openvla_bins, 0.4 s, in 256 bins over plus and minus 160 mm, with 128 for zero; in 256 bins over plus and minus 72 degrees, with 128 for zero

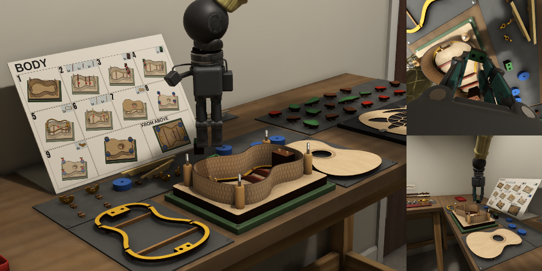R 13 -1 1308, 3 94 33, 1 -33 94, 31. Base. Camera 1437, -4 -94 -33

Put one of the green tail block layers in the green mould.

138 137 90 127 83 112 0 128 128 128
